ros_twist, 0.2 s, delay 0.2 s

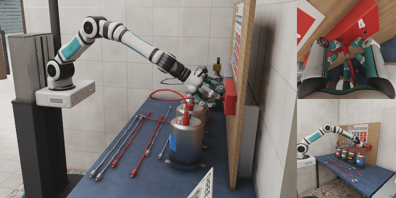R 890 -212 296, 84 7 -53, -53 6 -84, 52, tips 0 -33 146, 33 -11 147, 20 28 146, -20 28 147, -33 -11 147. Base. Camera 868 -1380 635, -21 93 -29, 97 23 0

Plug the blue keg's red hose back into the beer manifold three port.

twist: {linear: {x: -0.052, y: -0.012, z: 0.104}, angular: {x: 0.00, y: 0.00, z: 0.00}}
gripper: {position: 0.056}
thumb: {thumb_x: 0.000, thumb_y: 0.000, thumb_z: 0.000}
index: {index_x: 0.000, index_y: 0.000, index_z: 0.000}
middle: {middle_x: 0.000, middle_y: 0.000, middle_z: 0.000}
ring: {ring_x: 0.000, ring_y: 0.000, ring_z: 0.000}
little: {little_x: 0.000, little_y: 0.000, little_z: 0.000}
cmd_vel: {linear: {x: 0.000, y: 0.000}, angular: {z: 0.00}}
